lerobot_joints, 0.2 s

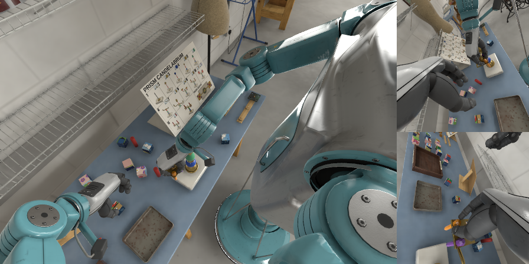R joints 56 -4 -90 80 29 -58 45, 372 173 237, -1 0 -100, 67 75 0, 11, tips 15 29 125, 16 64 126, 7 45 66. L joints 88 77 -101 101 119 -53 -61, 401 340 363, 0 0 -100, -33 94 0, 40, tips 15 -19 124, 24 -74 126, 6 -74 125. Torso joints 499. Base. Camera 145 347 875, 31 -46 -83, -85 -52 -3
{"right_j1.pos": 55.6, "right_j2.pos": -4.1, "right_j3.pos": -90.1, "right_j4.pos": 80.5, "right_j5.pos": 29.2, "right_j6.pos": -58.5, "right_j7.pos": 45.3, "right_grip.pos": 11, "right_thumb_x.pos": 15.4, "right_thumb_y.pos": 28.7, "right_thumb_z.pos": 124.7, "right_index_x.pos": 15.7, "right_index_y.pos": 64.4, "right_index_z.pos": 125.9, "right_middle_x.pos": 6.9, "right_middle_y.pos": 44.5, "right_middle_z.pos": 65.7, "left_j1.pos": 87.7, "left_j2.pos": 77.0, "left_j3.pos": -100.9, "left_j4.pos": 100.9, "left_j5.pos": 119.0, "left_j6.pos": -53.3, "left_j7.pos": -60.6, "left_grip.pos": 41, "left_thumb_x.pos": 15.5, "left_thumb_y.pos": -19.4, "left_thumb_z.pos": 124.4, "left_index_x.pos": 23.6, "left_index_y.pos": -74.3, "left_index_z.pos": 125.7, "left_middle_x.pos": 6.4, "left_middle_y.pos": -74.0, "left_middle_z.pos": 125.3, "t1.pos": 498.7, "forward.pos": 0.0, "left.pos": 0.0, "turn_left.pos": 0.0}

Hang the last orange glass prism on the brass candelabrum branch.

{"right_j1.pos": 55.6, "right_j2.pos": -4.1, "right_j3.pos": -90.1, "right_j4.pos": 80.5, "right_j5.pos": 29.2, "right_j6.pos": -58.5, "right_j7.pos": 45.4, "right_grip.pos": 18, "right_thumb_x.pos": 15.4, "right_thumb_y.pos": 24.5, "right_thumb_z.pos": 124.7, "right_index_x.pos": 14.8, "right_index_y.pos": 69.8, "right_index_z.pos": 125.8, "right_middle_x.pos": 5.9, "right_middle_y.pos": 44.1, "right_middle_z.pos": 69.1, "left_j1.pos": 87.7, "left_j2.pos": 77.0, "left_j3.pos": -100.9, "left_j4.pos": 100.9, "left_j5.pos": 119.0, "left_j6.pos": -53.3, "left_j7.pos": -60.6, "left_grip.pos": 42, "left_thumb_x.pos": 15.3, "left_thumb_y.pos": -19.5, "left_thumb_z.pos": 124.3, "left_index_x.pos": 23.6, "left_index_y.pos": -74.1, "left_index_z.pos": 125.7, "left_middle_x.pos": 5.8, "left_middle_y.pos": -73.4, "left_middle_z.pos": 125.2, "t1.pos": 498.7, "forward.pos": 0.0, "left.pos": 0.0, "turn_left.pos": 0.0}
